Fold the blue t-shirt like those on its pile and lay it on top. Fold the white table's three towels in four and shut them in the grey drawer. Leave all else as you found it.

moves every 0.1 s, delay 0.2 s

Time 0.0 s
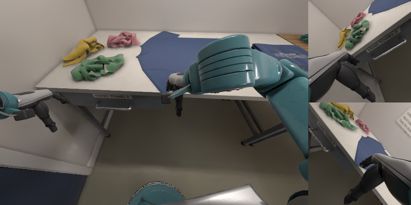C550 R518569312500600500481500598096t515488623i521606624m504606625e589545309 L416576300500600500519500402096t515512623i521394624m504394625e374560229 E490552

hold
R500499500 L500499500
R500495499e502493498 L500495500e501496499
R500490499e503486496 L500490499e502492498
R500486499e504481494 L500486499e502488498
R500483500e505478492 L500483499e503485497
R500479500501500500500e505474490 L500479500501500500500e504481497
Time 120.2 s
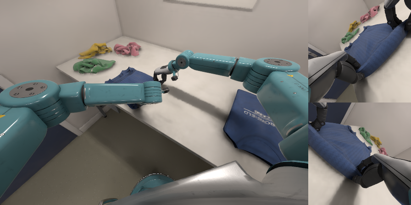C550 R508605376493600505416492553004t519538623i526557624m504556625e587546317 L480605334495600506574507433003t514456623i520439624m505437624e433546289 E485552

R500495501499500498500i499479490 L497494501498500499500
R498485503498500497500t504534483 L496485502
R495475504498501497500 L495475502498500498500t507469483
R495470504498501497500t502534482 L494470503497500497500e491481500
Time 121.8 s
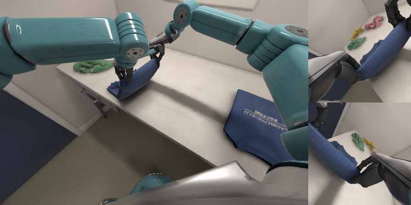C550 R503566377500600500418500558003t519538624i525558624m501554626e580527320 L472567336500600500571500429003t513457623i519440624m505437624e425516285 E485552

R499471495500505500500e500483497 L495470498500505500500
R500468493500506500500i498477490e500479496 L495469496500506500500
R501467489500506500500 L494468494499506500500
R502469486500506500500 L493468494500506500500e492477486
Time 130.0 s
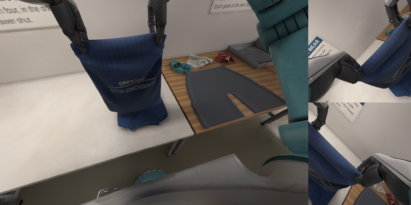C550 R503528337500600500466500594003t515538624i523557625m503555627e575515321 L454528321500600500517500402003t516456623i518439624m505439624e399516274 E485552

hold
hold
hold
hold
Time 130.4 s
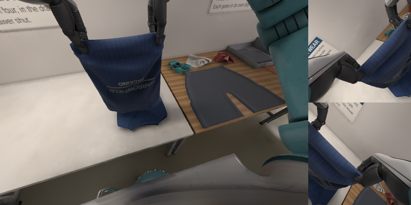C550 R503528337500600500466500594003t515538624i523557625m506556627e575515321 L454528321500600500517500402003t516456623i518439624m505439624e399516274 E485552

hold
hold
hold
hold
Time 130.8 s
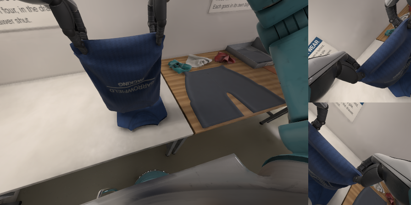C550 R503528337500600500466500594003t517538624i523556625m509555627e575515321 L454528321500600500517500402003t516456623i518439624m505439624e399516274 E485552

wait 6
R504500494e506495497 L504500495
R509501487500501500500e512489493 L508501490500501500500e498493498
R513502480500502500500e519485490 L512502484500502500500e497488494
R515503476500502500500e522483487 L514503480500503500500e497487494
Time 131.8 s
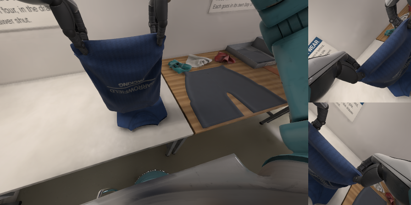C550 R504528335500600500466500594003t517538624i523556625m509555627e576515320 L455528320500600500517500401003t516456623i518439624m505439624e399515274 E485552

R515506475500502500500e521485487 L513506479500503500500e498487493
R514508476500503500500e518487488 L512508479500503500500e497487492
R511509477e514488489 L510509480e496487491
R508510478499502500500e512488489 L508510480500502499500e496488491
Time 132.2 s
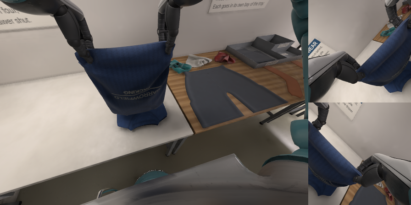C550 R510530327500600500469500595003t517538624i523556625m509555627e585508316 L460530313500600500514500401003t517456623i518439624m505439624e398510272 E485552

R506516479e510491491 L506515480e495488489
R505521481 L505520481499501500500e495487488
R503523487 L503523487i502522491e495495493
R501524496 L501525496
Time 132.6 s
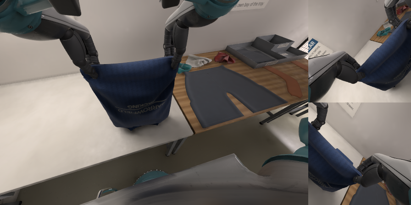C550 R514536316500600500472500596003t516538624i523556625m509556627e590504311 L464536304500600501511501401003t517456623i518439624m505439624e396505268 E485552

R498525508 L498525507
R496525515 L496525515
R496523518 L495523518
R496521519 L496522519
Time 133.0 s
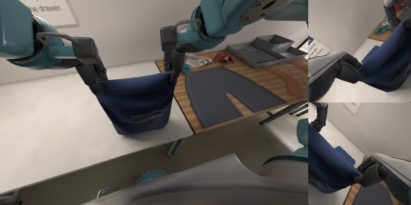C550 R514547316500600500472500596003t516538624i523556625m509556627e591507313 L464547303500600500511500401003t519457623i523439625m505439624e395506267 E485552

R496520520 L495520519
R495520521 L495520520
R495519521 L495519521
R495519521 L495519522
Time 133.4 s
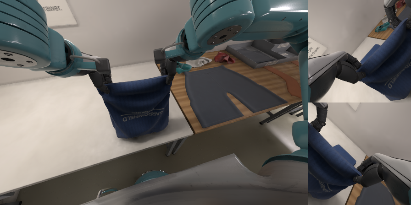C550 R512556324500600499472501596003t516538624i523556625m509556627e591514315 L462556311500600499511499401003t519457623i523439625m505439624e394513269 E485552

R495519521 L495519522
R495519521 L495519521
R495519521500500500500 L495519521500500500500
R495519521499500500500 L494519521499500500500
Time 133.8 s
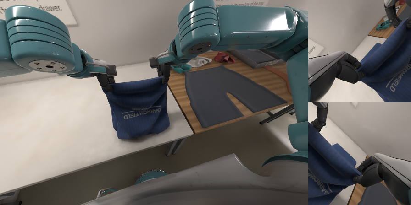C550 R510564333500600499472501596003t516538624i523556625m509556627e590520317 L460564321500600499511499401003t519457623i523439625m505439624e393520271 E485552

R495519522499500500500 L495519521498500500500
R495519521498500500500 L495519521
R495519521 L495519521499500499500
R495519521499500499500 L495519521498500499500
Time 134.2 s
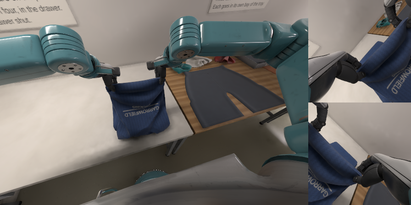C550 R508571341501600498472502596003t516538624i523556625m509555627e588525319 L458571328500600497511497401003t519457623i523439625m505439624e394525273 E485552

R495519522498500499500 L494519521
R495518521 L494518521499500500500
R496514517499500500500 L496515517499500500500
R497510512 L498510512499500500500
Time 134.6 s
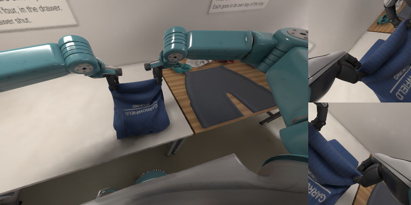C550 R505580351502600494472506596003t516538625i523556625m509555627e585530320 L455580339500600494511494401003t519457623i523439625m505439624e396530275 E485552

R499505506 L498506506
R500502502
hold
R500500500
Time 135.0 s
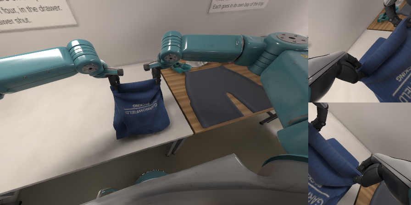C550 R504584356502600493472507596003t516538625i523556625m509555627e583532321 L454584343500600493511493401003t519457623i523439625m505439624e398533277 E485552

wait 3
L501499500
hold
hold
L500499500
hold
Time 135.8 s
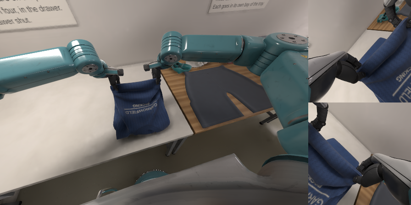C550 R504584356502600494472507596003t516538625i523556625m509555627e583532321 L454584343501600493511493401003t519457623i523439625m505439624e398533277 E485552

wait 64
R500499500 L500499500
Re500500501 Le498501501
R500499500e500503502 Le498504502
R500499500e501507503 L500500499e497507502
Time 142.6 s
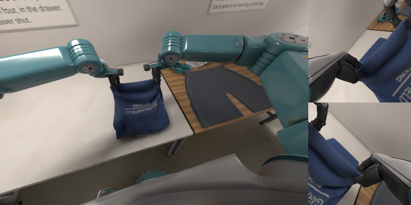C550 R504584356502600494472507596003t516538625i523556625m509555627e583532321 L454583343501600493511493401003t519457623i523439625m505439624e398533277 E485552

Re501508504 L500498500e497507503
Re500510504 Le497510504
Re500511504 Le497510504
Re500510505 Le497510504
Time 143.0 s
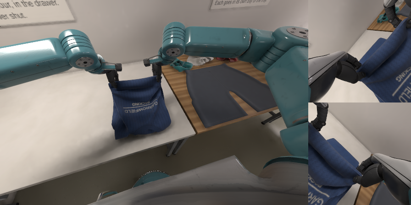C550 R505577353502600494472507596003t516538625i523556625m509555627e584528320 L455577340501600493511493401003t519457623i523439625m505439624e398528275 E485552

R500500500e500511505 Le497510504
Re500510504 L500500500e498509504
R500500500e499507503 L500500500e499507503
R500501499e499505502 L500501500e499505502
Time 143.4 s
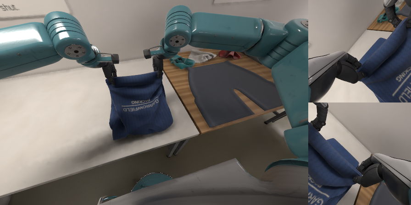C550 R506569350502600494472507596003t516538625i523556625m509555627e585525318 L456569337501600493511493401003t519457623i523439625m505439624e398525274 E485552

R500501500
R500501500499500500500
hold
hold
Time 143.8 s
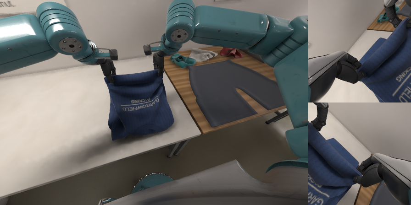C550 R506566349502600494472507596003t516538625i523556625m509555627e585524318 L456566336500600493511493401003t519457623i523439625m505439624e398524274 E485552

hold
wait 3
R499503505 L498503504
R497506510499500500500 L497506509499500499500
R496510515 L495510514498499499500
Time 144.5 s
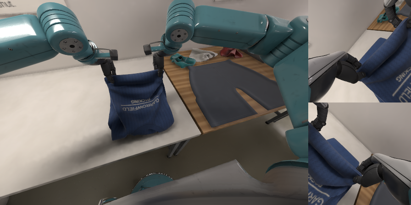C550 R506567349502600493472507596003t516538625i523556625m509555627e585524318 L456566336500600493511493401003t519457623i523439625m505439624e398524274 E485552

R495512518498500499500 L494513518498498500500
R495514520498500499500 L493514520498498500500
R495514521498501500500 L493515520497499500500
R495514521498501500500 L493515520497499500500
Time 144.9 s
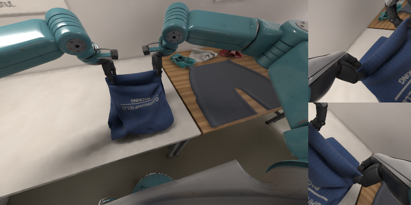C550 R504570354503600491472510595003t516537625i523556625m509555627e582526320 L454570341501600491513491401003t519457623i523439625m505439624e399527275 E485552

R495514520498500499500 L494514520498498500500
R495514520498500499500 L494514520498498499500
R495514520498500500500 L493514520498498499500
R496514520498500500500 L494515520498498500500
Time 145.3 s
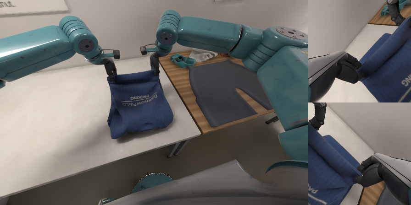C550 R502576363504599487472513595003t516537625i523556625m509555627e577530321 L451576350502599486515486402003t519457623i524439625m505439624e404530279 E485552

R496514521498500499500 L494515519498499500500
R495515520498500499500 L494514519498499500500
R495514520498500500500e482504503 L494515520498498499500
R496514520498500500500 L495515520
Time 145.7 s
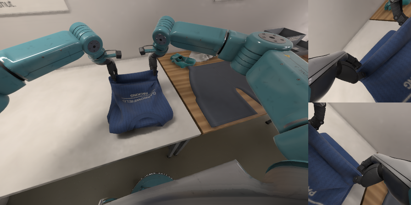C550 R500582371505598483473517595003t516537625i523556624m509555627e570533323 L449582358503598482517482403003t519457623i524439625m505439624e409534282 E485552

R496514521498500499500 L495515521498499500500
R495515521498500499500 L495514521498499500500
R496515520 L495514519498499500500
R497512516499500500500 L495512516499499500500
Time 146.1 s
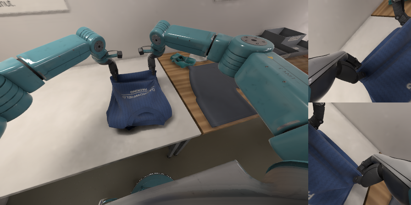C550 R498588379506598479473521594003t516537625i523556624m509555627e561535323 L447588366505598479519479404003t519457623i524439625m505439624e419537286 E485552

R498509511 L497509511499499500500
R499505506 L498505506
hold
R500500501
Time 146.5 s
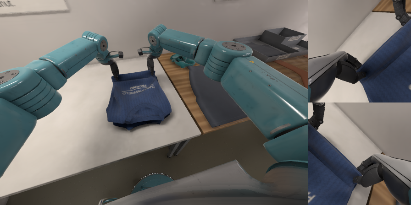C550 R496593386506597477473524593003t516537625i523556624m509555627e552538323 L445593373506597476520475405003t519457623i524439625m505439624e432538290 E485552

hold
hold
hold
Rt503532484i497484492m496486492 Lt501474486i496518493m499506497
Rt500508496i498503500m496503498 Lt498498498i497500499m499493501
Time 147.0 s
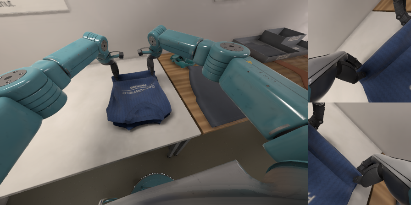C550 R496593387506597477473523593003t516537625i523556624m509555627e551538323 L445594373506597476520476405003t519457623i524439625m505439624e434539290 E485552

Rt499478501i498525502m498525500 Lt497528502i498479501m499482502
Rt500466500i499527501m499529499 Lt498538501i500472500m500477501
Rt499462499i499531499m500527499 Lt498542500i500472500m500479501
Rt500479499i499516499m499516499 Li500486499m500486499
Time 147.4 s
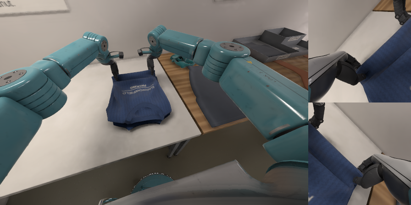C550 R496593387506597478473523593023t516531625i522569626m505568627e551538322 L445594373505597476520476405024t517467624i521429626m504428626e434539290 E485552

Rt500494499i500507499 Lt499509499i500497500m500494500
Rt500501500m500503500 Lt500499500
Ri500499500 Lt500496501
Ri500499500
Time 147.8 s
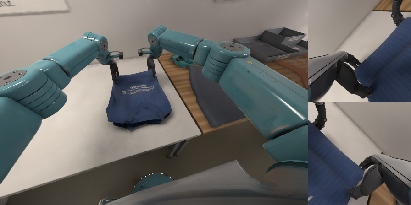C550 R496593387506597478473523593072t515503624i521590625m504589626e551538322 L445594373505597476520476405075t515500624i521410625m504411625e434539290 E485552

Lt500498500
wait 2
R500499500
L500499500
R500497501 L500497501
R499496502 L499495502
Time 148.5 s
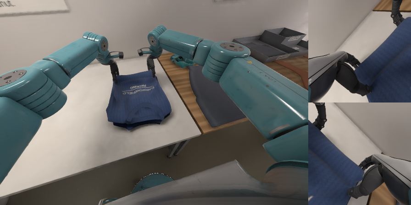C550 R496593387506597478473523593071t515504624i521589625m504590626e551538322 L445594373505597476520476405070t515495624i521411626m504411626e434539290 E485552

R499494502 L499494502
R499491502 L499492502
R500489501 L500489501
R500486500 L500485500
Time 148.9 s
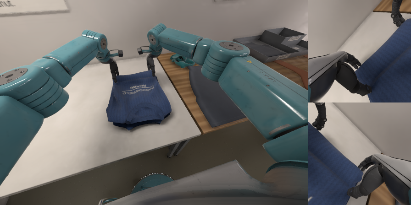C550 R496592387506597477473523593071t515504624i521589625m504590626e550537322 L444592374505597476520476405070t515495624i521411626m504411626e436537290 E485552

R501482499 L500482500
R501478499 L500479499501499500500
R501476498502501500500 L501476498502499501500
R502477496505501501500 L499476495505499501500e467487494
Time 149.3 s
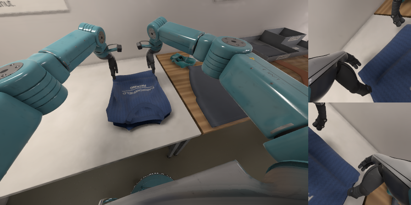C550 R496586387506597478473523593071t515504624i521589625m504590626e550534322 L444586374505597476520476405070t515495624i521411626m504411626e437534290 E485552

R506478493508501502500 L498478491508499502500
R510479491509502502500e534488500 L496480486509499502500
R514476487511502503500e540486498 L496476481511499502500
R517473483512502504500 L495473476512499502500
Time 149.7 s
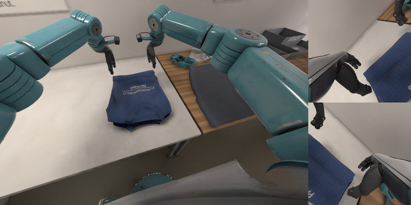C550 R497576386505599484473516595071t515504624i521589625m504590626e557530323 L444576372503599484522483404070t515495624i521411626m504411626e424530288 E485552

R513480485509501503500 L496480481509499502500
L499492492
L500500500
R500502501
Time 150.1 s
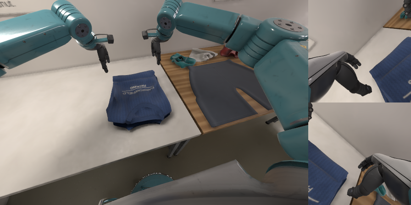C550 R503566381500600501476499597071t515504624i521589625m504590626e573526322 L442567365500600500524500403070t515495624i521411626m504411626e407525280 E485552

hold
hold
hold
B501503501
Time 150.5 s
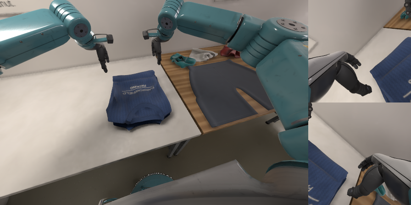C550 R503566381500600500476499597071t515504624i521589625m504590626e574525321 L442566364500600500524500403070t515495624i521411626m504411626e407525280 E485552

B501508504
B502515506
B504522509
B505529512
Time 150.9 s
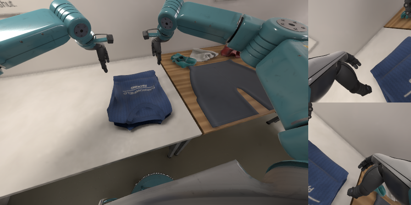C550 R503566381500600500476500597071t515504624i521589625m504590626e573525321 L442566364500600500524500403070t515495624i521411626m504411626e406525280 E485552

B506535514
B506541516
B507546519
B508551521
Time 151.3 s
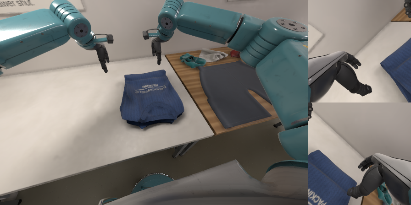C550 R503566381500600500476500597071t515504624i521589625m504590626e574525321 L442566364500600500524500403070t515495624i521411626m504411626e407525280 E485552

B508556523
B509560524
B509562526
B509565527
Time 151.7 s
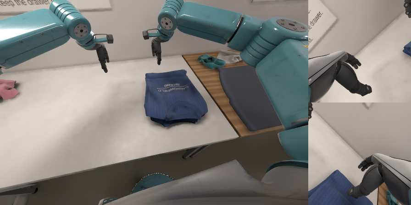C550 R503566381500600500476500597071t515504624i521589625m504590626e574525321 L442566364500600500524500403070t515495624i521411626m504411626e407525280 E485552

B510567527
B510569528
B510569529
B510569528
